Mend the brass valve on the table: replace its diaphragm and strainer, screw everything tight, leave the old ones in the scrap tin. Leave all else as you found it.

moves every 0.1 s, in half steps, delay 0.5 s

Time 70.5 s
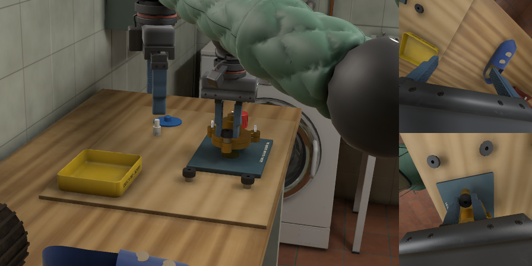C520 R518619579500600500402500519025e586495662 L484582511500600500513500401110e548545404

R506496498500378500500
R506496498500376500500
R506496498499378498500e480554526
R506496498499378498500
R506496498499378498500
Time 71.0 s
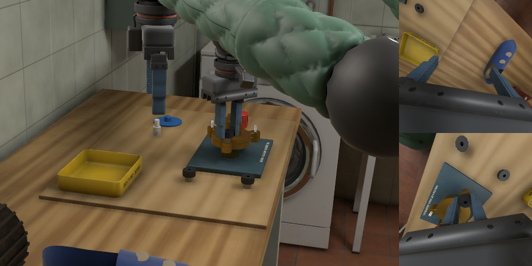C520 R518619579500600501421500438025e584505670 L484582511500600500513500401110e548545404

R506496498499378498500
R506496498499378498500e482542514
R506496498499380498500
R506496498499380498500
R506496498502384499500e483530505
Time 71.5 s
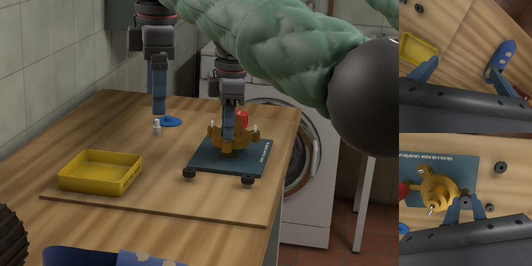C520 R518619579499600500517500401025e582517678 L484582511500600500513500401110e548545404

R506494498502386499500
R506494498502384499500
R506494498500384500500e484528502
R506494498500384500500
R506494500502382499500
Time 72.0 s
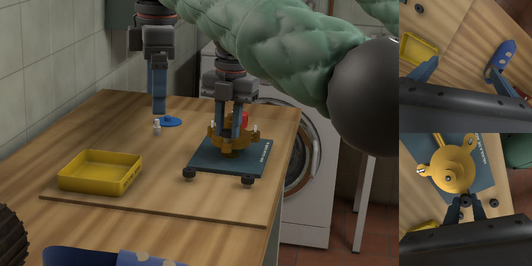C520 R518619579499600500594501466025e581525682 L484582511500600500513500401110e548545404

R506494498502382499500e486522502
R506494498502384499500
R506494498500386500500
R506494498500384500500e487520499
R506494498502382499500
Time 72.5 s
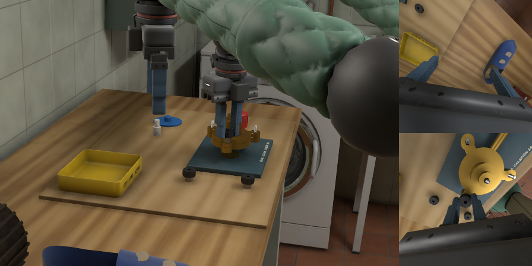C520 R518619579499600500579501562025e580532685 L484582511500600500513500401110e548545403

R504494498502418499510
R506494498500500500509e488506492
R506494498500574500500e492494492
R502498499500608500500
R500498500502616499500e490482487
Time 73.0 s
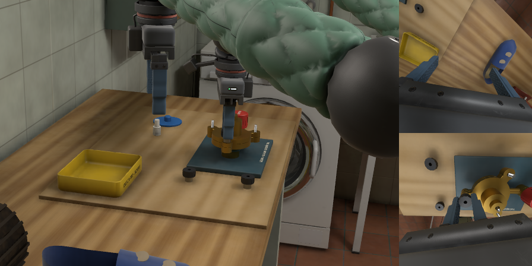C520 R518619579499600500489500599025e579537687 L484582511500600500513500401110e548545403

R502498499500616500500
R501496497500614500500
R502496499500614500500e492482486
R504494498500614500500
R504498498500616500500
